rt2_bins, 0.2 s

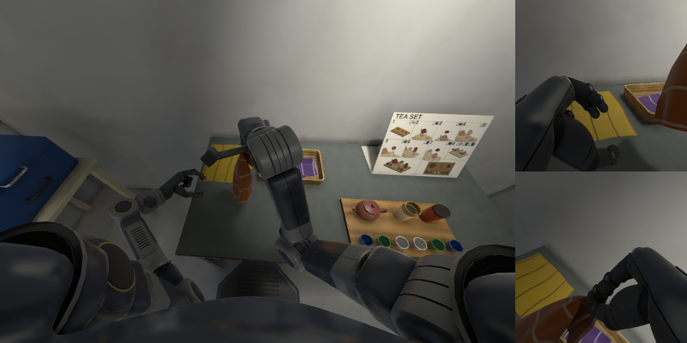R 434 49 373, 28 8 -96, 92 27 29, 0, tips 17 36 125, 23 49 125, 8 50 126, -10 43 56, -22 42 51. L 412 236 168, 21 -74 -64, -96 -1 -29, 45, tips 15 -17 124, 23 -77 125, 7 -77 126, -10 -40 66, -22 -39 60. Base. Head 3 56. Camera 102 4 740, 56 3 -83, 5 -100 0

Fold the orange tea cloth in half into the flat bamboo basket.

0 134 124 141 130 124 130 255 128 128 128 128 128 128 128 128 128 128 128 128 128 128 128 129 122 127 106 134 138 135 128 128 128 128 128 128 128 128 128 128 128 128 128 128 128 128 128 128 128 128
